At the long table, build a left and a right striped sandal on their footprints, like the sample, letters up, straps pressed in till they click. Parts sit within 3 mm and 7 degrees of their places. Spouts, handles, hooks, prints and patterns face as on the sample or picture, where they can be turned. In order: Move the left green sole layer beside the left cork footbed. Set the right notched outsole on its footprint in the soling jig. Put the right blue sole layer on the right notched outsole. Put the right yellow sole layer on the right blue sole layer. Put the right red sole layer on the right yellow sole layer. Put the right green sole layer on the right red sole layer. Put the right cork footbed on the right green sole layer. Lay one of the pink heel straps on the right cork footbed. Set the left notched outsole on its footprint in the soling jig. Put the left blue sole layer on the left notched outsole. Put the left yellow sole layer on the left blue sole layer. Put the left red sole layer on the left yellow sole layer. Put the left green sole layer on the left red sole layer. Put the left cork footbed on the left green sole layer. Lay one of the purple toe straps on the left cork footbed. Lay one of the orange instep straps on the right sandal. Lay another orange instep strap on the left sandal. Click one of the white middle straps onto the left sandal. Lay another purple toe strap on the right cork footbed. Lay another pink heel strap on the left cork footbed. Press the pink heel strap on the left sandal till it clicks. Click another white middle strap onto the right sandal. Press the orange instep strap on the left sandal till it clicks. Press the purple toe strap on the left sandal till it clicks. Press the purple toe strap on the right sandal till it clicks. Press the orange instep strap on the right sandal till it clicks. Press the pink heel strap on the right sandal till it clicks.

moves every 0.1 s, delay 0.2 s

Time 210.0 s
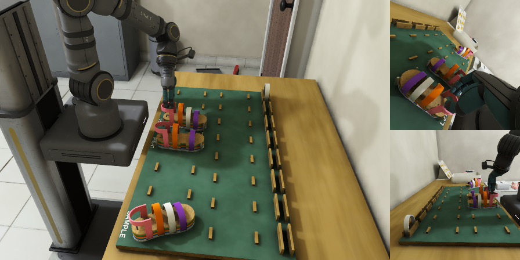C538 R481638465507600498491499400023t513523604i518557605m503560605e425553450

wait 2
R501501500499500501500
R502503500499500502500
R502504500499500503500
R502504499
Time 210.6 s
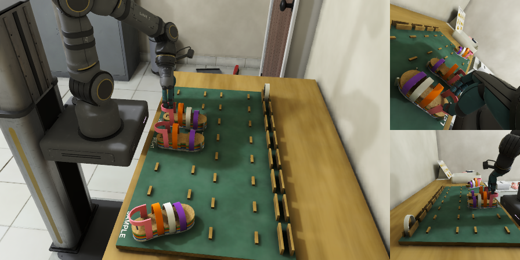C538 R481638465508600498491498400029t512519604i518560606m503560605e425553450

R503503498502500504500
R504502497503500506500
R505502497504500506500i500500499
Rt501500500i500499499
